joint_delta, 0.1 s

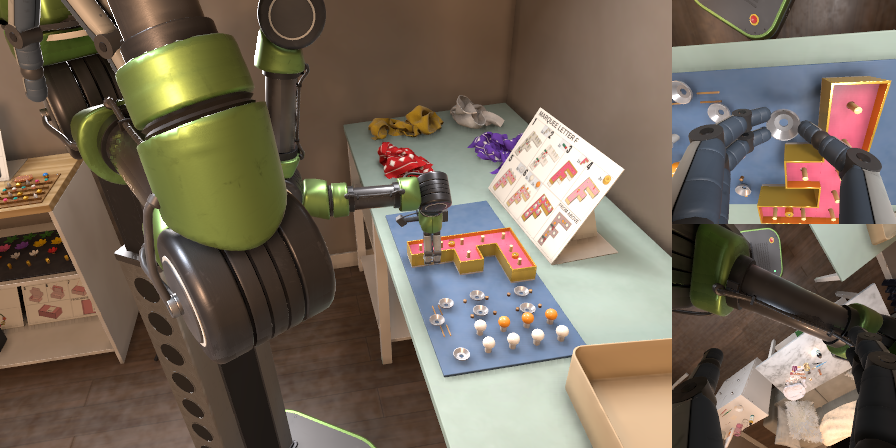R joints 29 79 128 20 115 -14, 234 -343 1599, 0 0 -100, 100 0 0, 126, tips 0 -75 146, 12 74 147, -12 74 147. L joints 31 -18 106 -38 -84 -93, 280 412 889, 2 -3 -100, -42 91 -4, 27, tips 0 23 145, 12 -22 146, -12 -20 146. Torso joints 791. Base. Camera 624 -626 1736, -42 71 -56, 89 45 -9

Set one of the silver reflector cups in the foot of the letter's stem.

L639516486498524462485t500490497i500509497m500508498 B500500500
